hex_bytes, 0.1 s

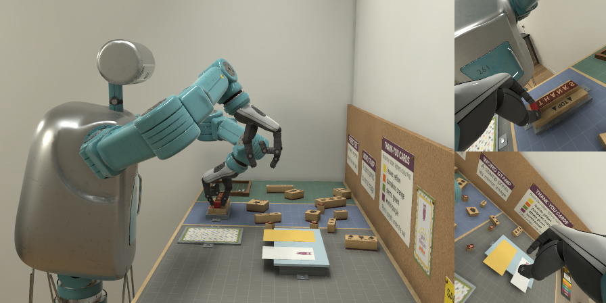R 84 211 1164, 0 100 0, 99 0 -11, 17, tips 15 24 124, 16 69 126, 6 44 74. L -31 377 1438, 1 96 29, 99 2 -11, 8, tips 15 -30 124, 15 -60 126, 7 -45 63. Base. Camera 1276, 0 16 99, 100 0 0

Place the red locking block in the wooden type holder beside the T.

800800800800800800D0C8008008008008008008008008007FB800810800800800FFF800800800800800800800800800800800800
